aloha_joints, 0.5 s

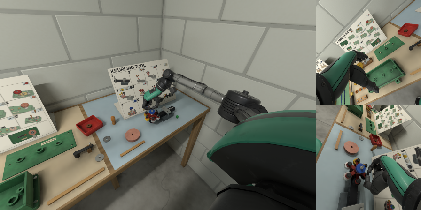R joints 59 59 -53 69 106 -73 -68, 537 -360 926, 0 0 -100, 40 92 0, 2, tips 18 34 107, 19 56 108, 6 44 68, -10 42 60, -22 40 55. L joints 39 61 -14 130 58 -98 41, 439 264 1102, 0 0 -100, -100 0 0, 96, tips 15 12 123, 21 -106 124, 4 -106 125, -13 -107 122, -28 -104 102. Torso joints 299. Base. Head -38 34. Camera 101 -54 1368, 61 -50 -61, -61 -79 4
[0.687, 1.062, -0.237, 2.263, 1.014, -1.702, 0.710, 1.00, 0.015, 0.012, 0.123, 0.021, -0.106, 0.124, 0.004, -0.106, 0.125, -0.013, -0.107, 0.122, -0.028, -0.104, 0.102, 1.023, 1.025, -0.921, 1.198, 1.842, -1.275, -1.179, 0.02, 0.018, 0.034, 0.107, 0.019, 0.056, 0.108, 0.006, 0.044, 0.068, -0.010, 0.042, 0.060, -0.022, 0.040, 0.055, 0.299, 0.000, 0.000, 0.000, -0.657, 0.598]

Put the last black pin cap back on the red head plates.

[0.690, 1.060, -0.241, 2.261, 1.013, -1.703, 0.709, 1.00, 0.015, 0.012, 0.123, 0.021, -0.106, 0.124, 0.004, -0.106, 0.125, -0.013, -0.107, 0.122, -0.028, -0.104, 0.102, 1.016, 1.019, -0.921, 1.189, 1.840, -1.268, -1.188, 0.01, 0.018, 0.037, 0.106, 0.020, 0.052, 0.106, 0.006, 0.044, 0.068, -0.010, 0.042, 0.059, -0.022, 0.040, 0.055, 0.299, 0.000, 0.000, 0.000, -0.654, 0.597]
